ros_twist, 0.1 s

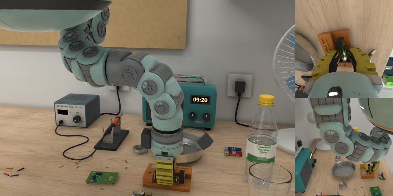R 99 -238 38, 17 1 -99, -99 1 -17, 24. Camera -524 -324 393, 94 20 -27, 21 -98 0

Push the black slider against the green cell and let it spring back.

twist: {linear: {x: 0.005, y: -0.032, z: 0.000}, angular: {x: 0.00, y: 0.00, z: 0.00}}
gripper: {position: 0.022}
